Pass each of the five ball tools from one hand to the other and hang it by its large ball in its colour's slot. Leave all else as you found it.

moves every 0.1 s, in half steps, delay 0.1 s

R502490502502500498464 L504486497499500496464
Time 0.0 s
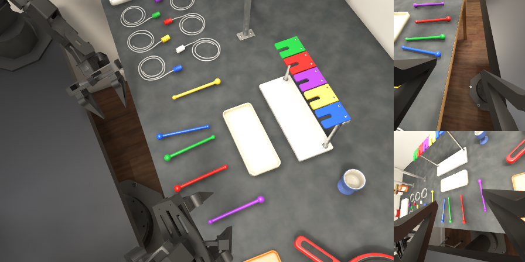C564 R496650283545566560549538422066 L433689358543566438410531469066

R504496519500500498500 L519488490507506493500
R507506541495500495500 L541490479520516487500
R507514566489498494500 L559490469535528480500
R508516580483496494500 L565488464544538476500
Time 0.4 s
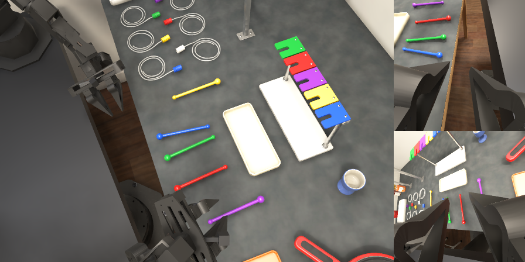C564 R496653287545568558547536420030 L436689356542569441409534476030

R505520581479494493500 L563484466550544472500
R507524584473496492500 L567482467557550469500
R506528590467496492500 L577480466567556465500
R505532598467496492500 L591478466576562462500
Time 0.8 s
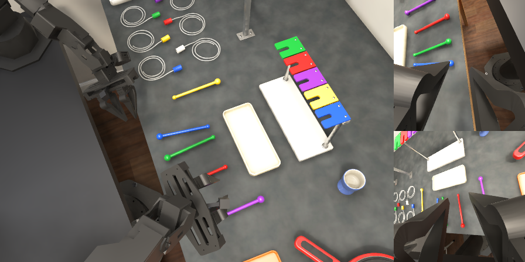C564 R497659300545575548549524416030 L446689351538580453412547509030

R504534603469496494500 L607478466582564459500
R503528595474496495500 L624480466584566457500
R504518577482498496500 L637486468582564457500
R505506553491498495500 L641494468580560460500
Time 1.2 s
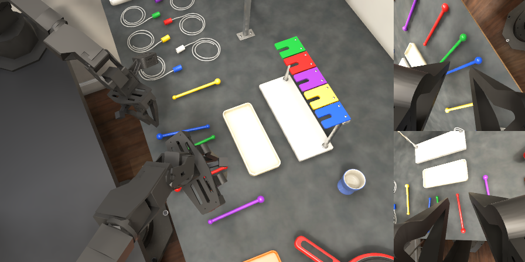C564 R497667314546582535551508414030 L463689346543588477436547561030

R506496533 L637506474573554463500
L616514479561542470500
L587518485544532476500
L556510491527520481500
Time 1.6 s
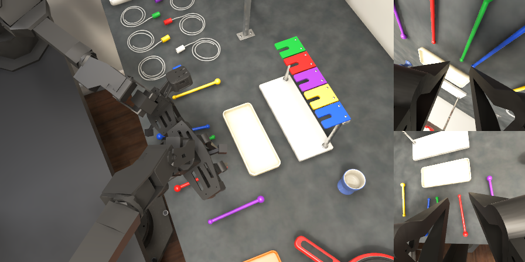C564 R497668317546582533552505414030 L482694343553585497463527589030

L531496492
hold
hold
hold
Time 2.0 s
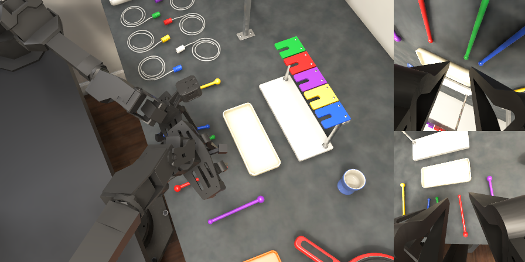C564 R497668317546582533552505414030 L485696343555583500467522592030

L503502492505500495500
L501526492509500493500
L501536490513500492500
L504530486512500487500
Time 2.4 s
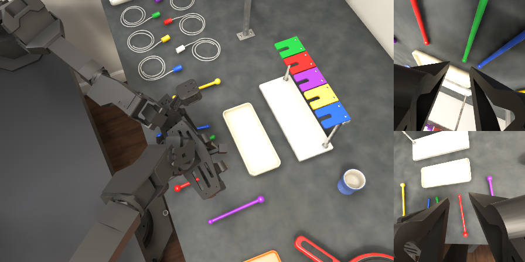C564 R497668317546582533552505414030 L485702344556583504467518592030

L508520487510500487500
L513512490508500489500
L515506494
L515500496503500494500
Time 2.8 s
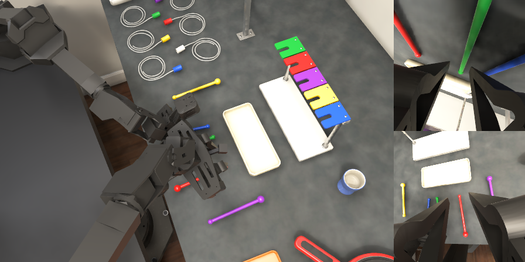C564 R497668317546582533552505414030 L485709343559581509467514593030

L512492498501500494500
L512488498
hold
hold
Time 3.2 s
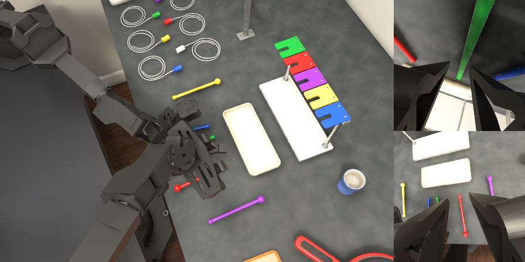C564 R497668317546582533552505414030 L486711343559580510467512594030

hold
L509478495499500496470
hold
hold
hold
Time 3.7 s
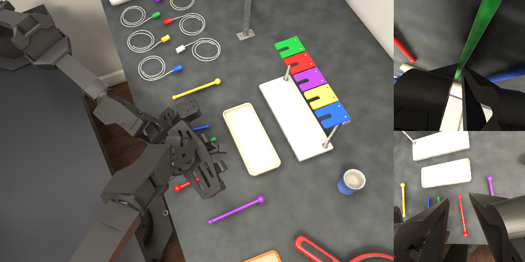C564 R497668317546582533552505414030 L486711343559580510467512594006

R494480511503494494500 L509448491495500493500
R481470518504482486500 L508398483491502493500
R467460524501464474500 L506354485478506499500
R454454526499446462500 L505318493458510511500
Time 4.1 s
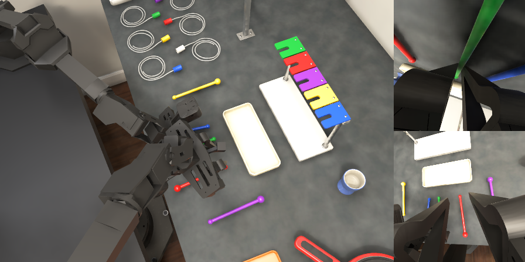C564 R495667318548580535557502418030 L485709343557582509468512594006

R446450527498436453500 L507308509439514522500
R444452529496432451500 L503334535427514533500
R438458538496432451500 L501368553420514538500
R437464548494430451500 L495386554418514541500
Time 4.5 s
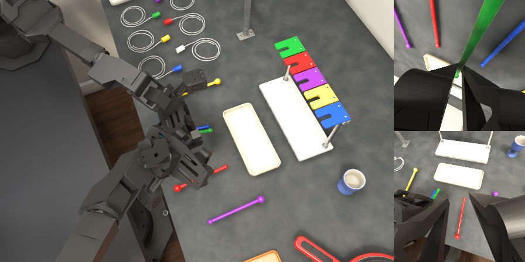C564 R487663323551570550581482444030 L484689345540589477472536589006

R431466565495430449500 L490402547418516541500
R426462585495430449500 L482420544417518545500
R420466602495430449500 L482426544419518544500
R415470620495430449500 L481424548424518540500
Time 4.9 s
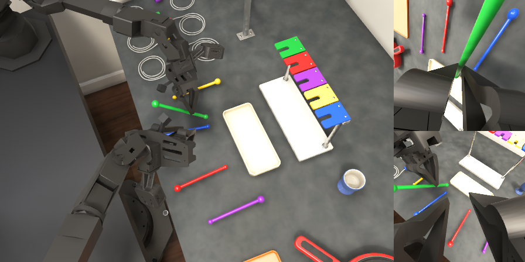C564 R475660334546560565587456478030 L482681354514578439467562571006

R421472627498434451500 L485432548435516534500
R429478626498440455500 L488432541448514525500
R447484612499448464500 L492440527464510513500
R466488590500460472500 L494454511479506505500
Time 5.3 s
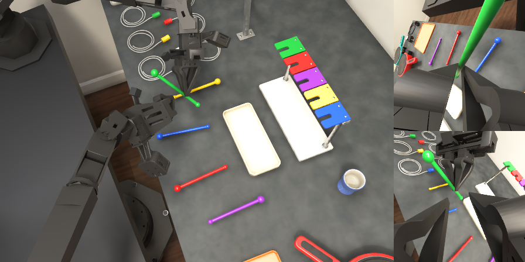C564 R464659352536553577576436509030 L480674362496557418458574553006

R483488564502474482500
hold
hold
hold
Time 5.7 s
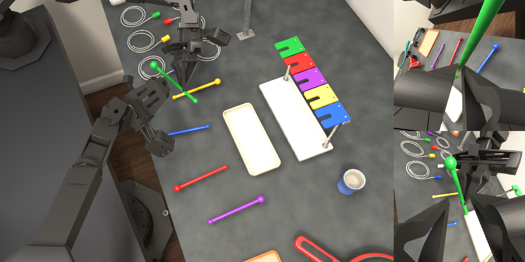C564 R462660359531551580570431518030 L479673362495554416458575551006

hold
R505486521
R508494533506498499500
R512502546508498501500
R513504552
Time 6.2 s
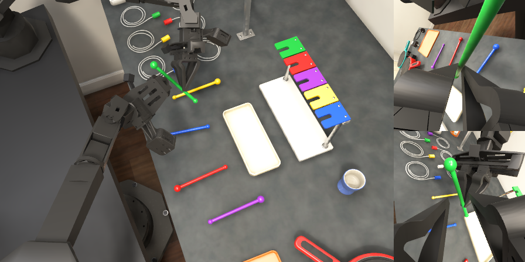C564 R462661361531551580570430518030 L479673362495554416458575551006

R513502550
R510498544506496499500
R508490531
R506484519506498501470
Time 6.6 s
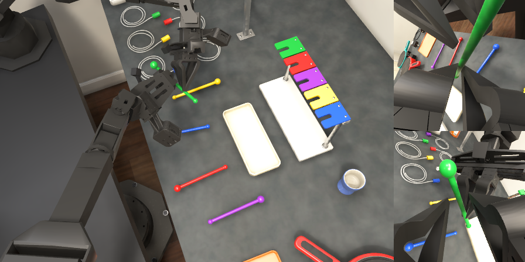C564 R464665368529550581570431518030 L479673362495554416458575551006

hold
hold
hold
hold
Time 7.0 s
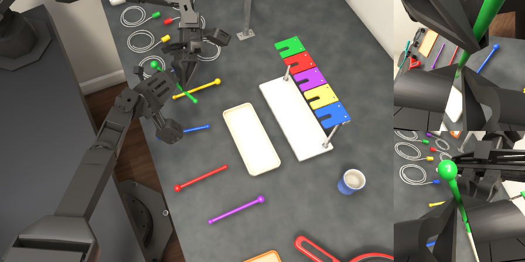C564 R464666368529550581570431518007 L479673362495554416458575551006

hold
L501478496497502496515
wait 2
L503478496
L505466509501500490509
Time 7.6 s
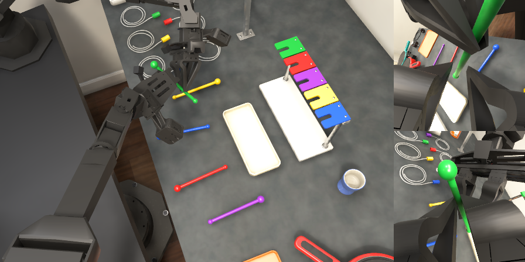C564 R464666368529550581570431518007 L479673362494554416458575551021

L510444532508498483500
R510480501508504501500 L504444557526494475500
R526482489513514506500 L489460583547488464500
R551492479520526513500 L471486595566484456500
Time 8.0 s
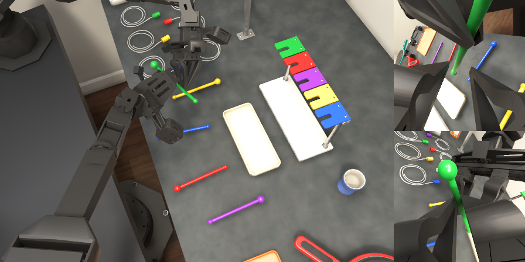C564 R464665369529550582571432516007 L479673366497561421460572557030

R579510470524536517500 L460518589581482452500
R606510478532544518500 L456540569589482453500
R628504493538550519500 L460550543591484452500
R640504511543556522500 L469558520589488453500
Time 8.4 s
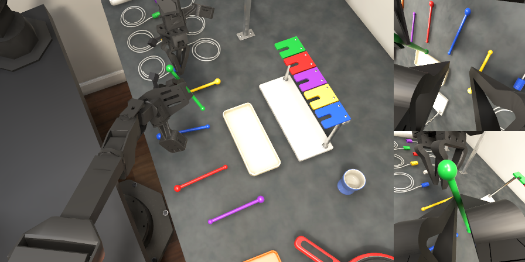C564 R476668365541543580582443490007 L473681381519587455464549580030

R646500524547560524500 L481570504584494457500
R648490540551564525500 L497562494572498463500
R646486554551564527500 L514540488555500467500
R639484565551562527500 L519526490535502476500
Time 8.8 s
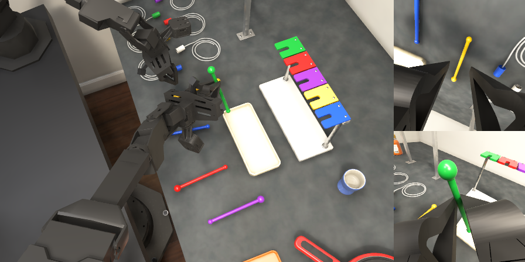C564 R498672368561533572579463451007 L469694382538592498465517592030

R629482574549560525500 L519508496520502485500
R612480569545554522500
R589476558538544517500
R565474543528528514500
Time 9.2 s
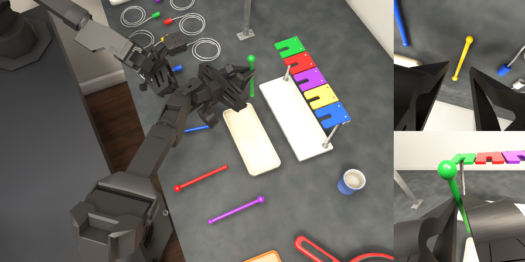C564 R518673379577527557562487422007 L471698381544590509466507594030

R546474530
R532474520512504504500
hold
R513472508
